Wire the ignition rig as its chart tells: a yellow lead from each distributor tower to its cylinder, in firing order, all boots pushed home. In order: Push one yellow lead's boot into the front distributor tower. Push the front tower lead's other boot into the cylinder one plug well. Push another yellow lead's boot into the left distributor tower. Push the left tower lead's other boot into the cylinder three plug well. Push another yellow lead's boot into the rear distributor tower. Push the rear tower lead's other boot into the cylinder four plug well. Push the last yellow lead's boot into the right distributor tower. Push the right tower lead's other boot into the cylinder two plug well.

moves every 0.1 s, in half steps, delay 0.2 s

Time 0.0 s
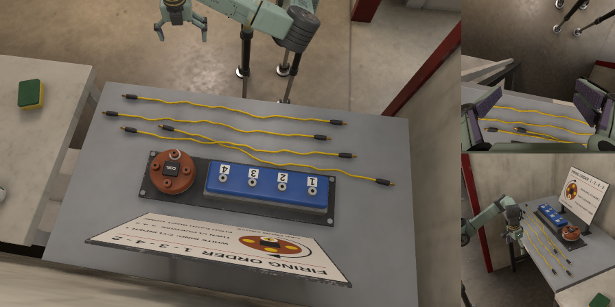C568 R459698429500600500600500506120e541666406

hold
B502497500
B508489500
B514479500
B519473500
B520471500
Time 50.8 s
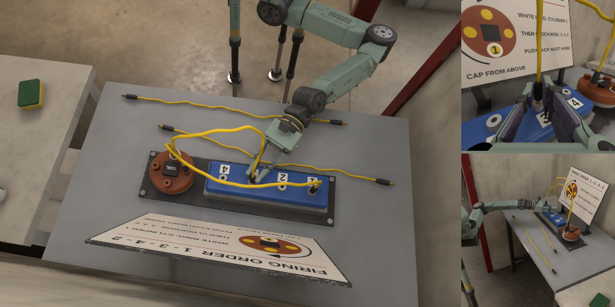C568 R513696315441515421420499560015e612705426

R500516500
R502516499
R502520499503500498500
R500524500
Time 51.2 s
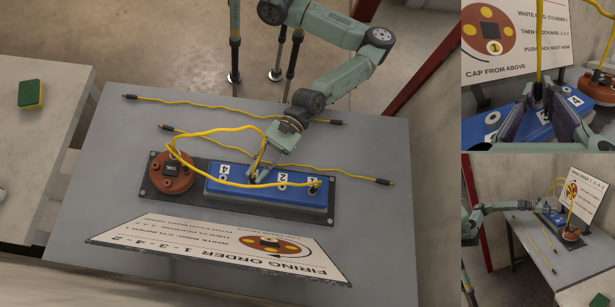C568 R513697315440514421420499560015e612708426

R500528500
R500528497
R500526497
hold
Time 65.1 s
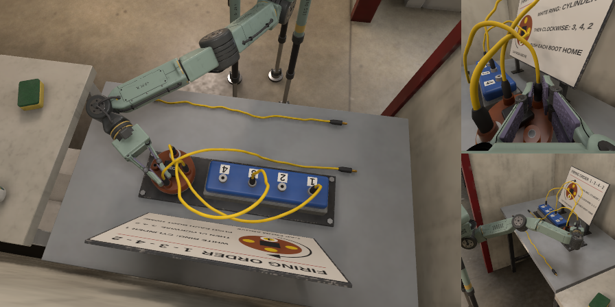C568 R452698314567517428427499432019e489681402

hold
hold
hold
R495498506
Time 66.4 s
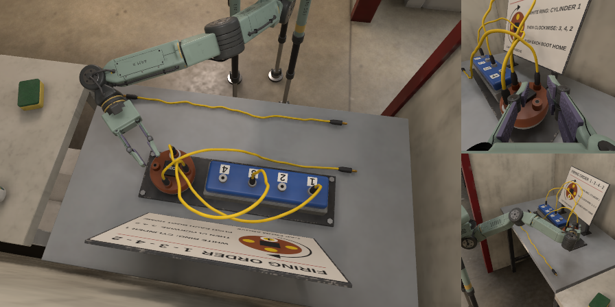C568 R440693331549532419415500448033e499666404

R492502562521538509500e580498468
R522506548518536505500e592518457
R560508534512532496500e613518460
R591514519506528491500e628522467
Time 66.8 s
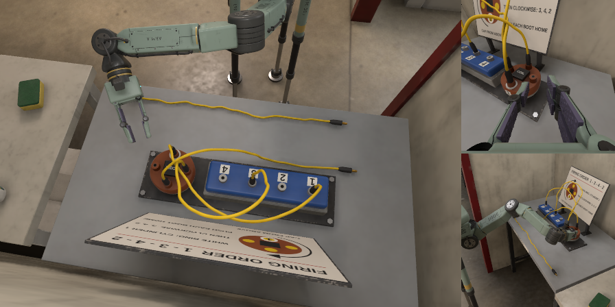C568 R436693346522548415403498474033e516664398

R615516510501526484500e644526475
R628518505499526481500
R630518504499526481500
R633520505499526478500e664520529
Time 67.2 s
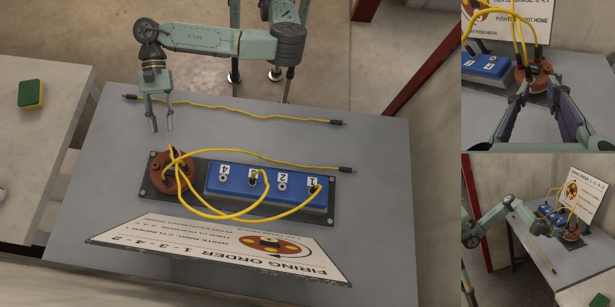C568 R456696350507550414400506496033e546668394

R633522505499526478500e657554532
R629520503498524480500e655562547
R632520503498524480500
R631518506499526478500
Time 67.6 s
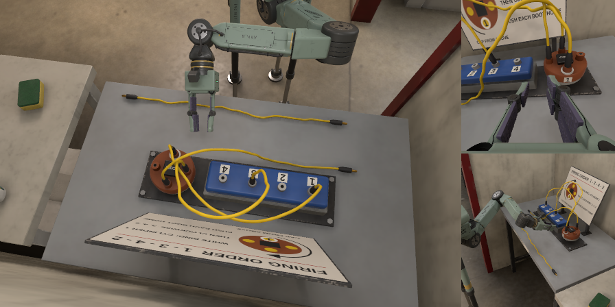C568 R484700352496549413403521516033e581677402

R625516510500528476500
R618514512501530470500
R607510520506536459500
R594504527509540450500
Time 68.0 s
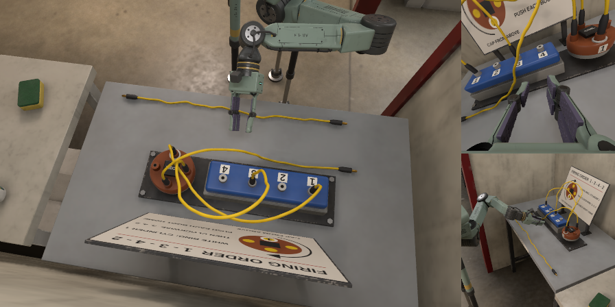C568 R511704354487550414414537535033e610687427

R584500529513542442500
R576500525518542439500
R573502507524538444500
R577506485530534452500e496478508
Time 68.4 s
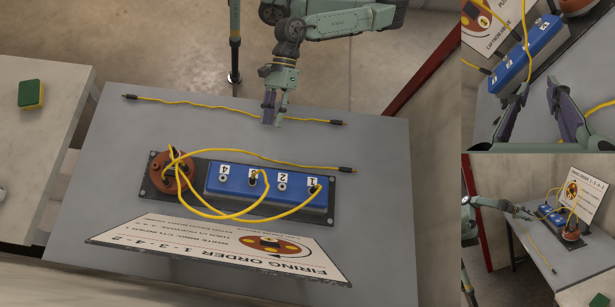C568 R533704361484564425453562563033e620686449

R579510459535528463500e486480476
R581512441540522467500e476474451
R583514430544520469500
R583514427545518471500
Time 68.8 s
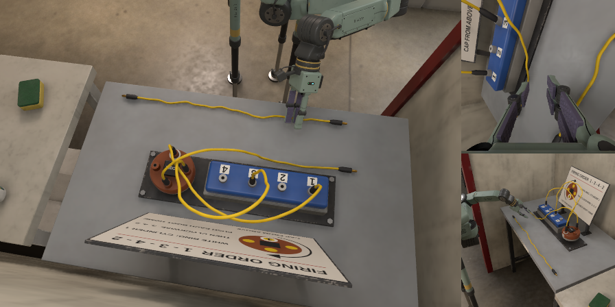C568 R548706356490582444484554582033e618681446

R582514428542516473500
R580514429541516471500
R573512434538514474500
R563510444533512477500
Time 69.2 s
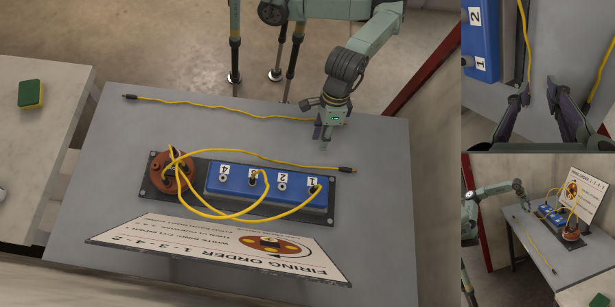C568 R566709341501597475504525597033e607675429

R546506461523510481500
R527504476514506488500e463490468
R515504487e481490487
R504504495
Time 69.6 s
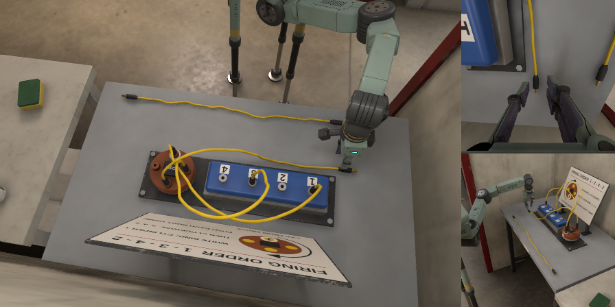C568 R578711331513599496516502599033e595673416

R499504498
hold
R500502500
hold
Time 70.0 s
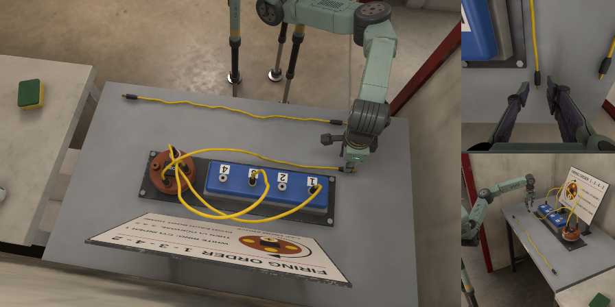C568 R579712330515599497516500599033e595673415

hold
hold
R500510500
R500524500
R502538499
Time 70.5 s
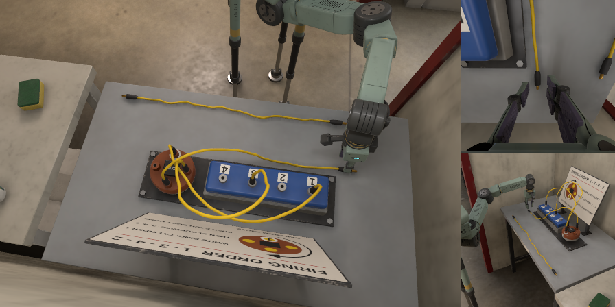C568 R579712330515599497516500599033e595673416

R502544499
R503544500
R500536500
R500524500
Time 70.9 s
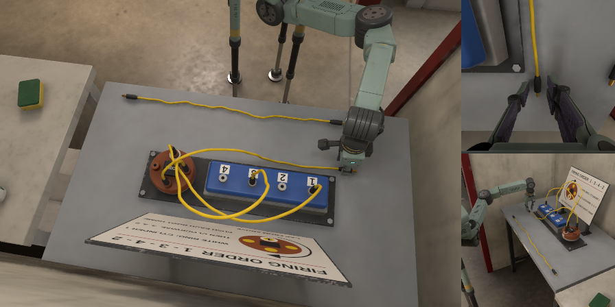C568 R579721329515599497516500599033e597677416

R500516500
hold
R500502500
R500502500502498499467
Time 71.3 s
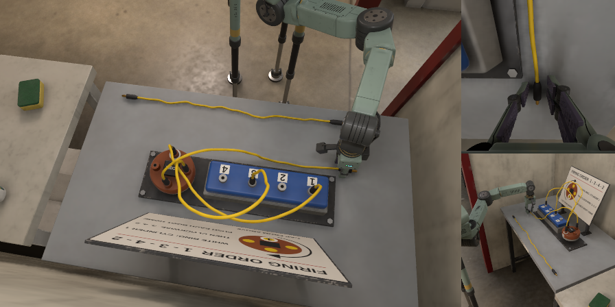C568 R579725330515599497516500599033e598679416

hold
R499502498499500498500
hold
hold
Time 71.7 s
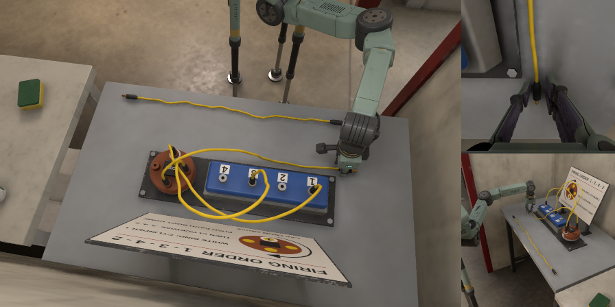C568 R579725330516599498515500599019e598678416

hold
hold
hold
hold
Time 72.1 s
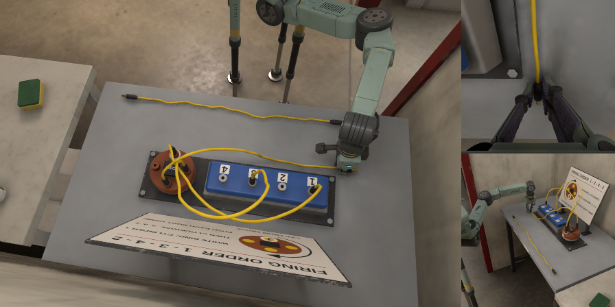C568 R579725330516599498515500599015e598678416

hold
R500490500
R500476500
R498456501500500503500
R495442506500498503500
R483430521496496508500
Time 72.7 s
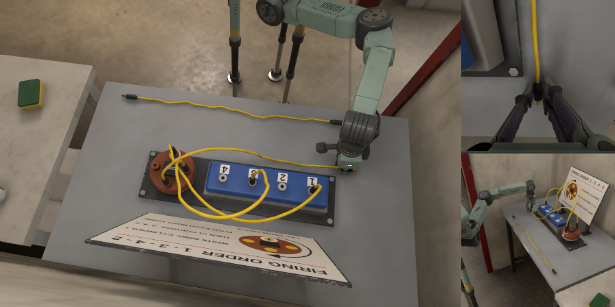C568 R579721329515599497515500599015e597676416

R468426535490492517500
R450430547484486526500
R432440550482480534500
R417452539480476541500
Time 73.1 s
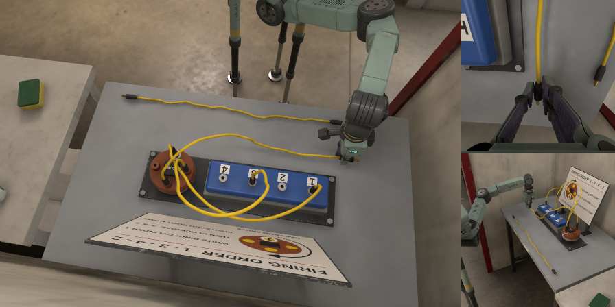C568 R574706335507599492510508599015e600671423

R404462523479470547500
R393470504480468548500
R389478488480466548500
R387480479480464548500
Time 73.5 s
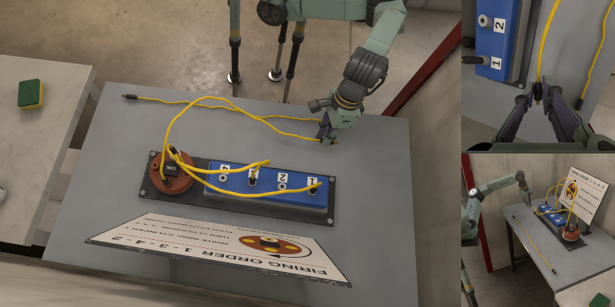C568 R556696342482595475486523596015e607672431

R388480476478464549500
R387478474477464550500
R391480476478466549500
R393480477478466549500
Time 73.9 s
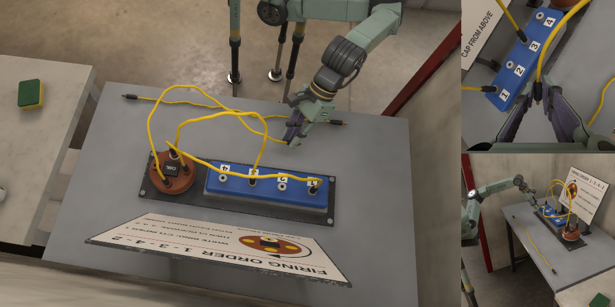C568 R532692337461580453453527584015e608676431

R398480476477470548500e493508483
R407482472477476550500e494536467
R425486470476484549500e495554462
R443492467476492546500
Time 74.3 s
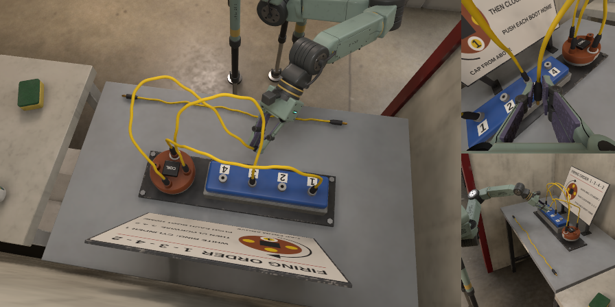C568 R510688331452555432427518566015e607678427

R454496466477498543500
R464504466481500535500
R471514469486500525500
R478518476493500515500
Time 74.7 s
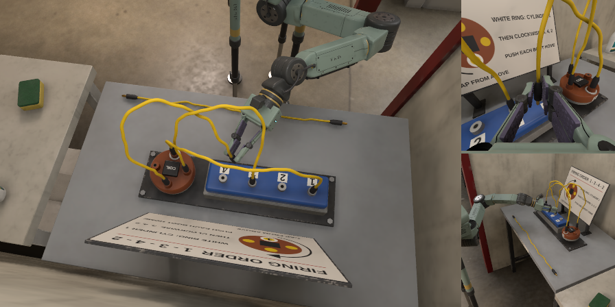C568 R498686324443526422420504560015e606695419

R485520481497500507500
R489516488
R493512493
R498506497
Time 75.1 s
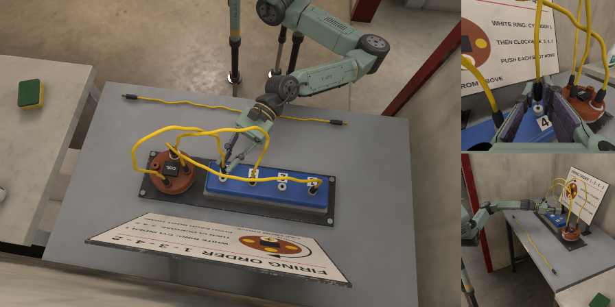C568 R494690319441516421420499560015e603705414

hold
hold
hold
hold
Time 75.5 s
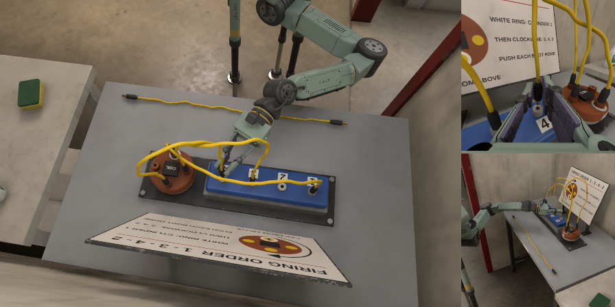C568 R493691318441516421420499560015e603706413

R500502500
R500508500499500498500
R499512498
R499512498
R500510500e501498502
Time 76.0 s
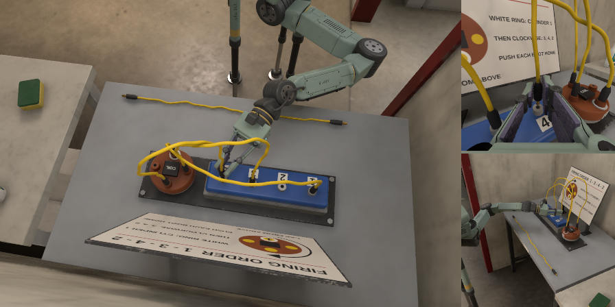C568 R493692318441516421420500560015e603707413

R500510500e501498502
R500510500e500506500
R500514500
R500512500
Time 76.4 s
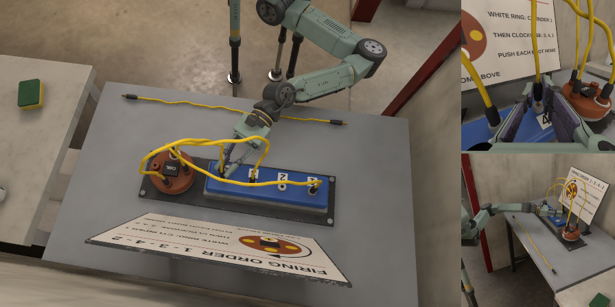C568 R493695318441516421420500560015e603708414

R502514499
R502518499
R502518499
R502516499
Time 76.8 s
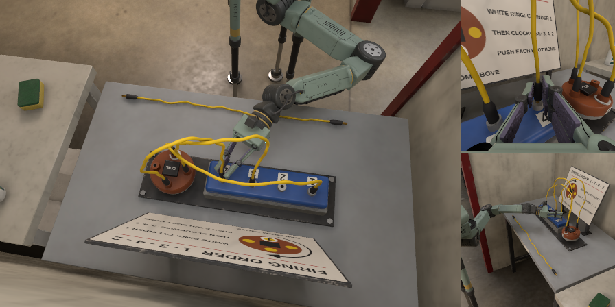C568 R493697318441516421420500560015e603710414

R502520499
R500524497503500498500
R500528497
R500530497
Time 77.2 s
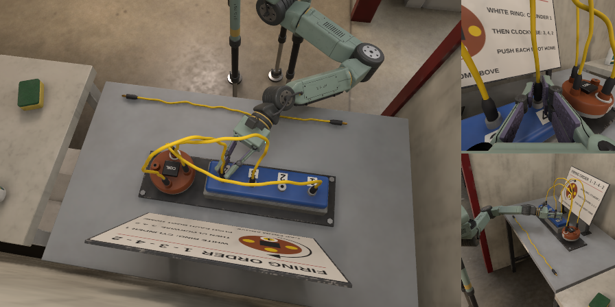C568 R493697318441514421420501560015e603713414

R500528497
hold
hold
hold
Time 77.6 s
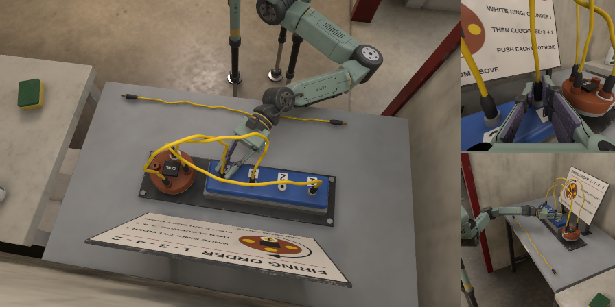C568 R493699318441513421420501560015e603715414

R500516497
R500510497
R500504497
R500498497
R499496498
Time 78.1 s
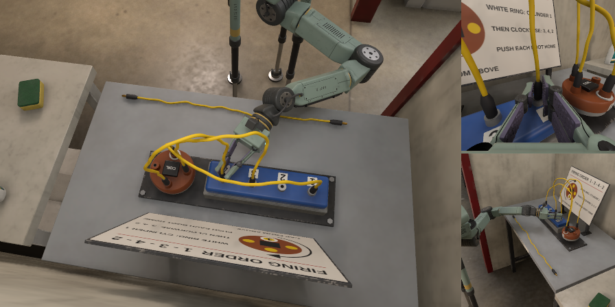C568 R493699318441515421420500560015e603713414

hold
hold
R502498499500500500518
R502500499
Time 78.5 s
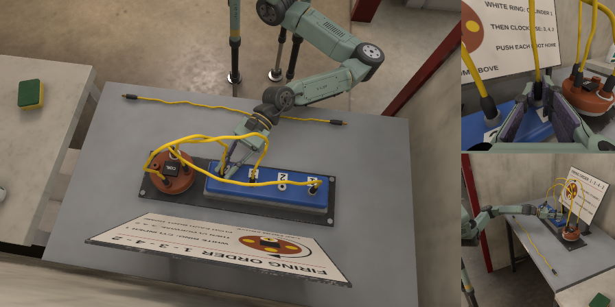C568 R493699318441517421420500560015e603711414

R500502500
hold
R500502500
hold
